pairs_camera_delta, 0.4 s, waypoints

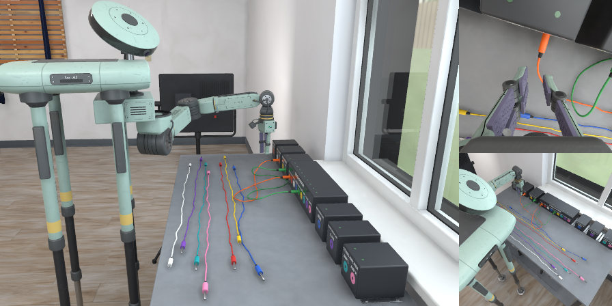R 173 -16 1819, 0 96 29, 32 28 -91, 23. Base. Camera 597, 0 -96 -29

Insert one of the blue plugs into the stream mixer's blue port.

position x=-56 y=+8 z=-4 rotation rx=-0.3 ry=-25.2 rz=-7.7 | base forward=+0 left=+0 turn_left=+0.0
